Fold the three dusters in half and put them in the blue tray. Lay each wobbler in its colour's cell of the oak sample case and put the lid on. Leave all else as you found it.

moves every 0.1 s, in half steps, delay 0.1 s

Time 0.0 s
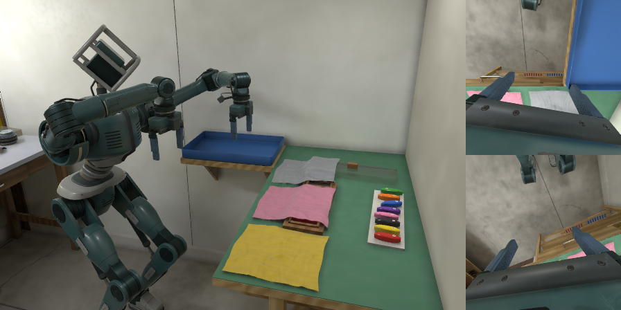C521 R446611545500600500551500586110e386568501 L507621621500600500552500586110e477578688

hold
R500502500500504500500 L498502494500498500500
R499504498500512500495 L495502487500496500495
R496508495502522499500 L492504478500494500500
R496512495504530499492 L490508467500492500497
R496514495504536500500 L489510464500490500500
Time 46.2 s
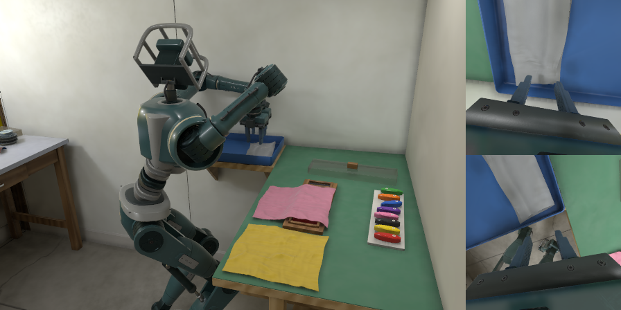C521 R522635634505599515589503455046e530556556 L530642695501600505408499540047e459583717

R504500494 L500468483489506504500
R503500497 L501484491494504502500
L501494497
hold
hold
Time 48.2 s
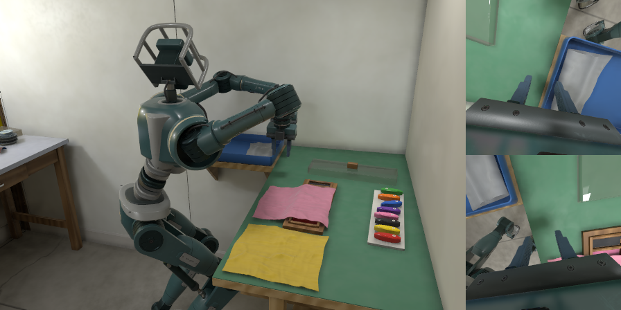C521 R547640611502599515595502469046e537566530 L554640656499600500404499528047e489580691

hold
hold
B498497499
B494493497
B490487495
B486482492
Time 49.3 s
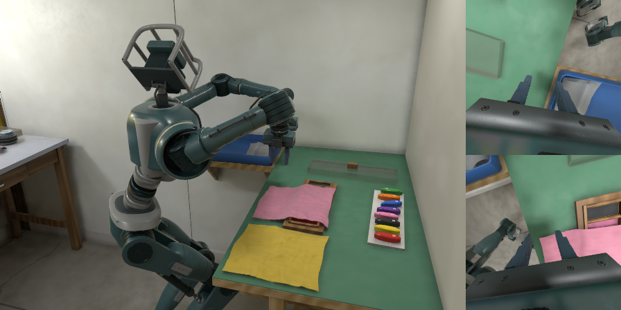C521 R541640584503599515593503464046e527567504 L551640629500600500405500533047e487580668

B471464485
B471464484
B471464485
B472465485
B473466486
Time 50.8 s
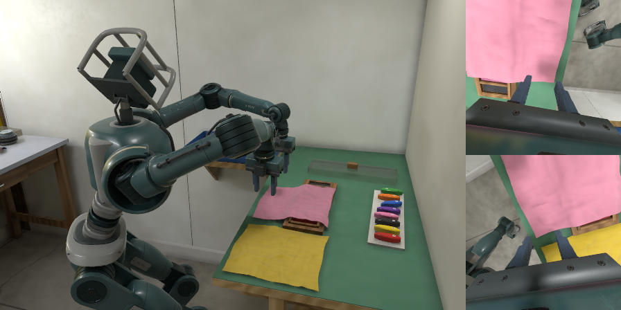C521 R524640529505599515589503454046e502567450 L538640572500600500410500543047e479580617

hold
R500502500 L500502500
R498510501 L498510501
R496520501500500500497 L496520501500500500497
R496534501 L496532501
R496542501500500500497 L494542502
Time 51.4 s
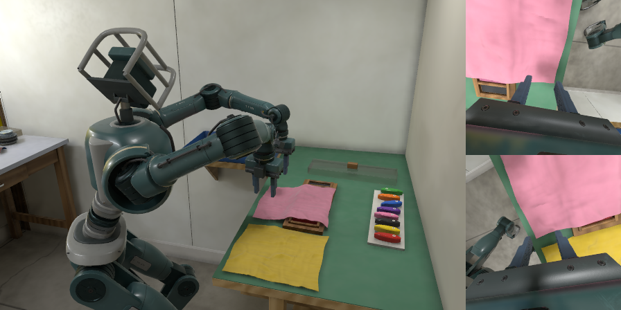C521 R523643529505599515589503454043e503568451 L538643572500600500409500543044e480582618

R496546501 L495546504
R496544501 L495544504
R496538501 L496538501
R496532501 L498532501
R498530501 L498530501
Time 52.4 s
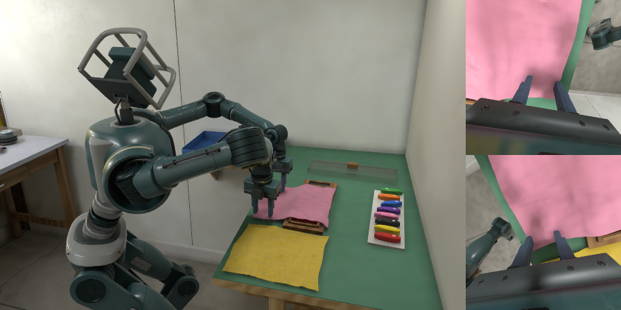C521 R522661529504599515589503454042e507575454 L537661573500600500409500542044e481590620

hold
hold
R500502500 L500502500
R500504500e500496504 L500504500
R500506500 L500506500
R502506499 L500506500
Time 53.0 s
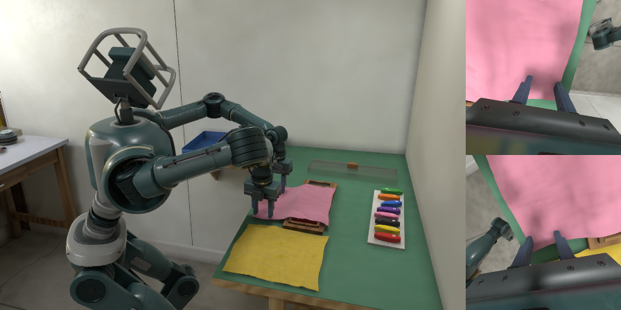C521 R523662529505599515589503454042e507575454 L537661573500600500409500543044e481590620

R502508499 L500508500
R500506500 L500508500
R500506500 L501506502
R500500500 L500500500500500500497
hold
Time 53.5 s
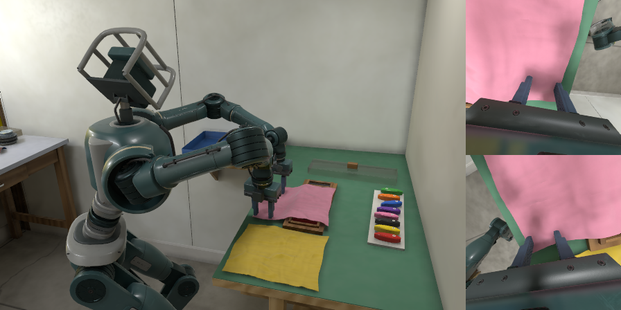C521 R523662529505599515589502454042e507575455 L537662573500600500409500542044e481591619

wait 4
R500502500 L501502502
R501504502 L501504502
R501506502 L501506502501502502500
hold
L501506502500500500500
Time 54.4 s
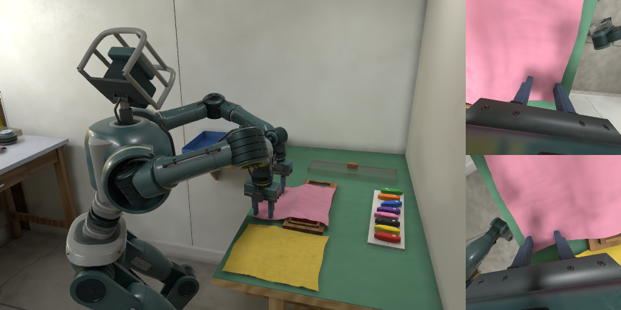C521 R523662529505599515589502454042e507575455 L537662573500600500410500543041e481591619

L500508500
R501508502500500500493 L500508500500500500492
R501506502
hold
R496506501
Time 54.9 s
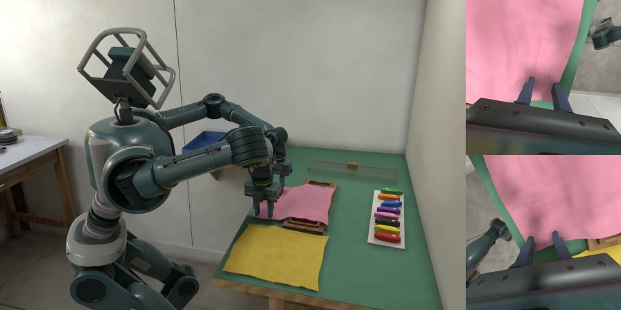C521 R523663529506599514589501454035e507575455 L537662573500600500410500543034e481591619

R496506501503498503490 L501506502500500500492
R496506501501500504490
R496506501501500502500
R500500500500500500500 L500500500
hold
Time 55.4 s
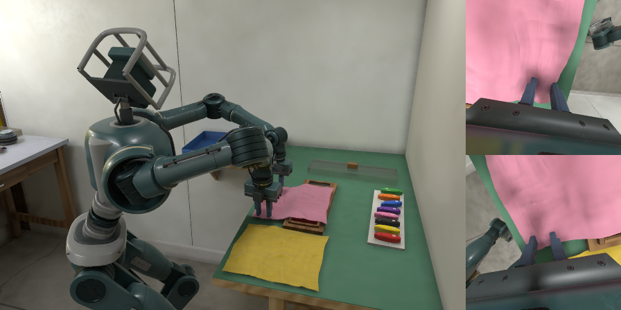C521 R523662529506599514589502454025e507575455 L537662573500600500410500543026e481591620

hold
R500502500500500500503 L502502499500500500503
hold
hold
L500502500500500500497
L500504500
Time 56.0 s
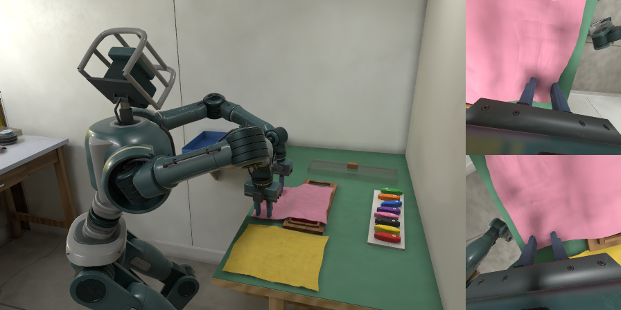C521 R523662529506599515589502454028e507575455 L537662573500600500410500543029e481591619

R503504501 L500506500
R503506501
hold
L500508500
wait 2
R503506501503500501490 L500508500500500500492
R503506501503500501490
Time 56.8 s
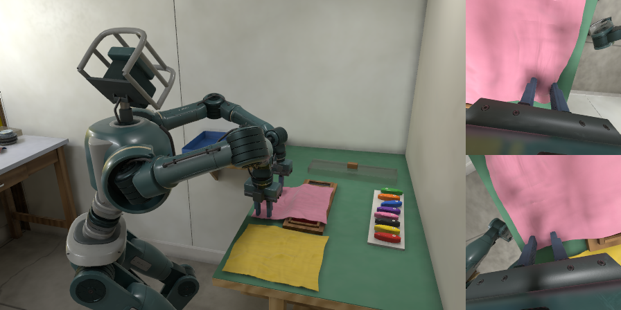C521 R523663529506599515589502454026e507575455 L537662573500600500410500543020e481591619

hold
R496506501
R496506501501498502492 L502506499498500501492
hold
L501506502500500500500
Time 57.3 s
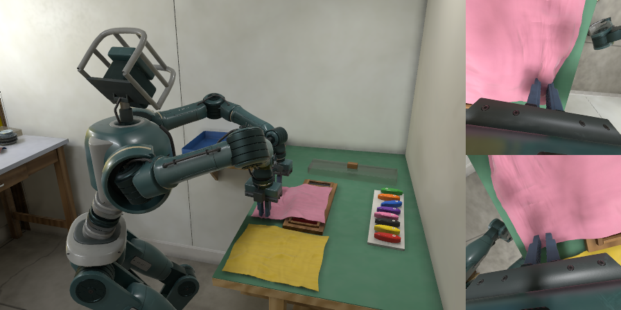C521 R524663529506599515589501454011e507575455 L537662573500600500410500543012e481591619

hold
R497508503501500502494 L501508502500500500494
R496508501501500502494 L503506501500500500494
R496506501 L502506499
L502508499
hold
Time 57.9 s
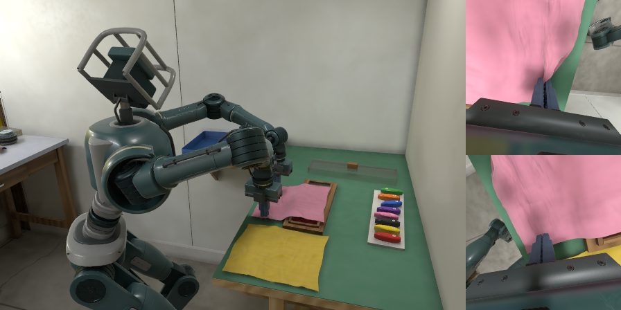C521 R524663529506599515589502454001e507575455 L537662573500600500410499543003e481591619

R496508501
L500506500
hold
hold
hold
L500508500
R496506501
hold
hold
R496508501 L500506500
hold
hold
L500508500
R496506501
hold
hold
R498508501
L500506500
hold
hold
R496506501 L500508500
hold
hold
R498508501
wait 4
R496506501
L500506500
R498508501
hold
hold
R498506501 L500508500
hold
hold
R496508501
hold
hold
hold
R498506501
hold
L500506500
R498508501
hold
hold
hold
R496502501498500501500
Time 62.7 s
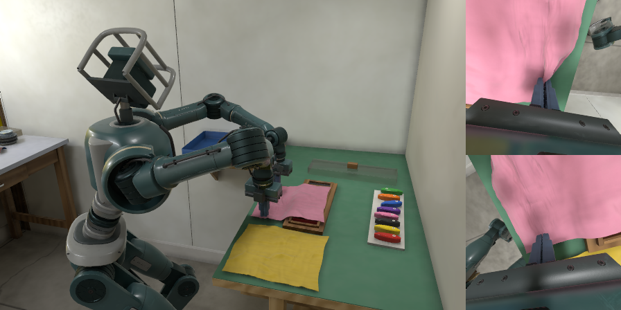C521 R524663529506599515589502454001e507575455 L537662573500600500410500543003e481591620

R496498501498500501508
R496492501499500498500 L500508500
R498486501499500498520
R501488502
R501494502500500500521
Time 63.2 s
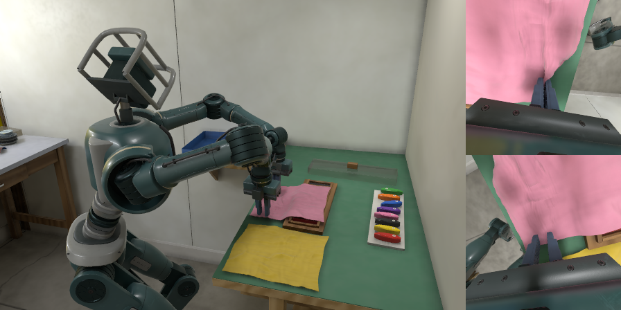C521 R523661529507599514589500454020e507574455 L537662573500600500410500543003e481591620

R499498503
R498500501500500500519
R498502501
R498506501
R501508502
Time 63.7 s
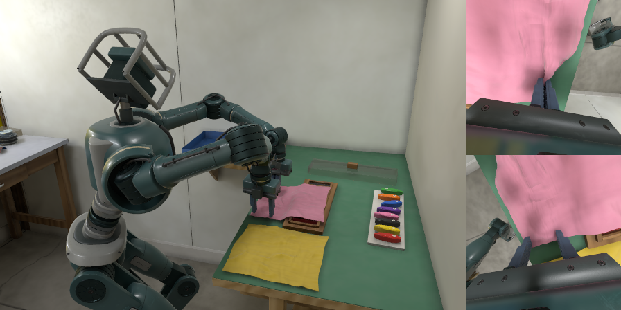C521 R522660530507599514589500454049e507574455 L537662573500600500410500543003e481591620

R501510502
hold
hold
hold
R502502499
R502504499
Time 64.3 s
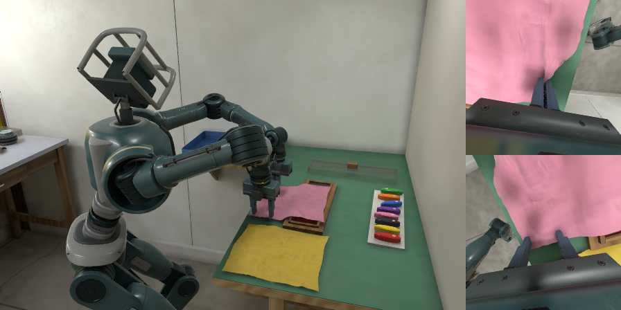C521 R522662530507599514589500454049e507574456 L537662573500600500410500543003e481591620

R502506499
R502506499
R502506499
R502506499
R500500500 L500500500
hold
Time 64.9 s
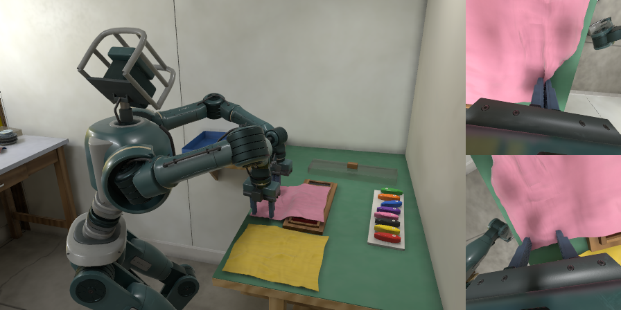C521 R523663530507599514589500454049e507575456 L537662573500600500410500543003e481591620

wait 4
R500502500
R500504500
R501506502
R501508502
R501508502500500500500
hold
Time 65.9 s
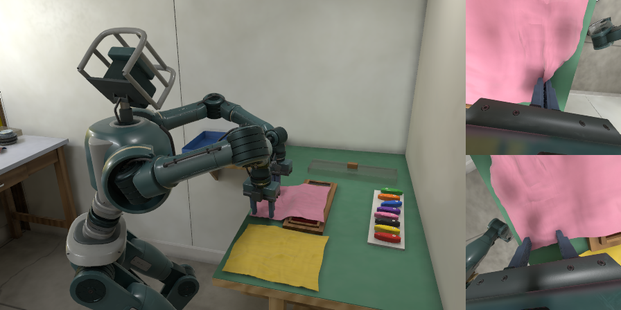C521 R523663530507599513589500454049e507575456 L537662573500600500410500543003e481591620

hold
R500506500
R501506502500500500492
hold
hold
R500508500
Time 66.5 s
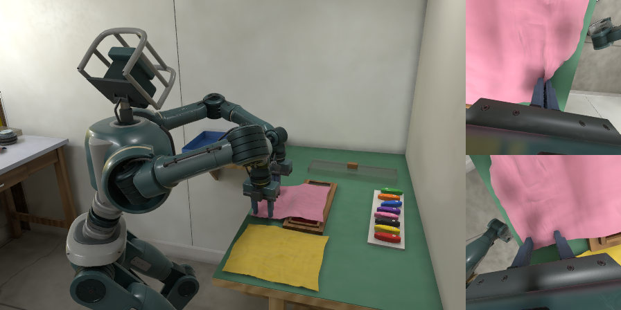C521 R523663530508599513589499454042e508574457 L537662573500600500410500543003e481591620

R500508500503500501494
hold
R498506501501500502493
hold
R498508501500500500494
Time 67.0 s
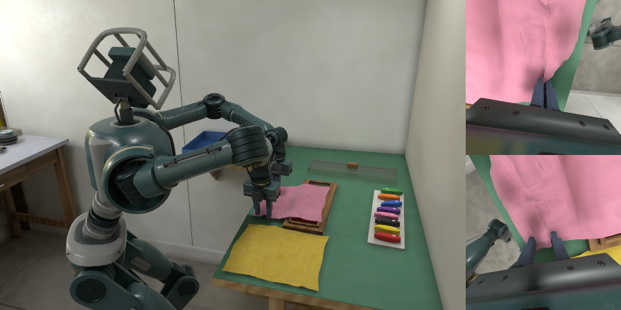C521 R523663530508599514589500454030e507575456 L537662573500600500410500543003e481591620

hold
R498508501501500502493
hold
R497508499501500502491
hold
